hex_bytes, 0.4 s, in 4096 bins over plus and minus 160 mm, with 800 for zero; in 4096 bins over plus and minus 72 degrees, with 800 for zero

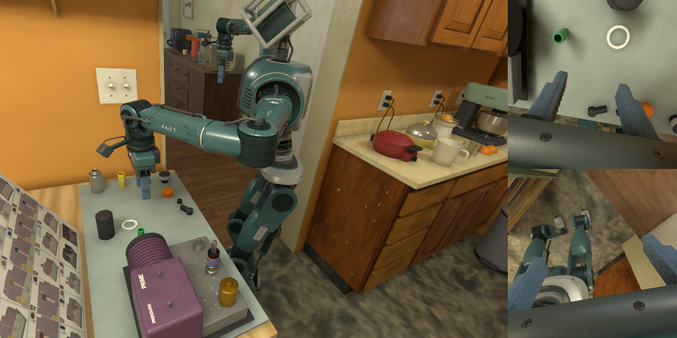R -114 258 1309, 0 100 0, -2 0 100, 110. L -244 444 644, 0 100 0, -51 0 86, 56. Base. Camera 604, 6 47 88, 99 -13 0

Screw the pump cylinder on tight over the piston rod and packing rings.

8008008008008008000009ACC5388C8008008007CB800800800
